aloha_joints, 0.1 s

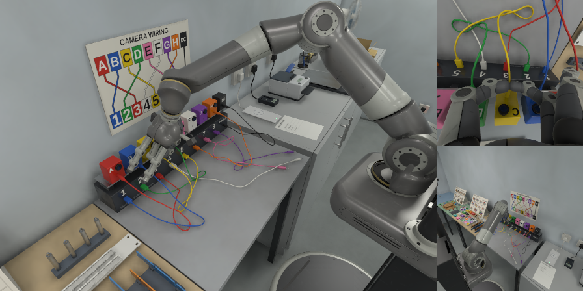R joints -11 46 39 82 -53 56 -62, 635 416 994, 23 16 -96, -30 95 9, 0, tips 0 -13 159, 30 110 169, 0 8 161, -30 111 168. Torso joints 774. Base. Camera 2 725 1558, 59 -54 -60, -67 -75 1
[-0.192, 0.797, 0.680, 1.434, -0.918, 0.973, -1.077, 0.00, 0.000, -0.013, 0.159, 0.030, 0.110, 0.169, 0.000, 0.008, 0.161, -0.030, 0.111, 0.168, 0.774, 0.000, 0.000, 0.000]

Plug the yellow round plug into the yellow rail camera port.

[-0.196, 0.817, 0.677, 1.394, -0.925, 0.993, -1.119, 0.00, 0.000, 0.006, 0.146, 0.030, 0.109, 0.170, 0.000, -0.019, 0.140, -0.030, 0.103, 0.173, 0.774, 0.000, 0.000, 0.000]
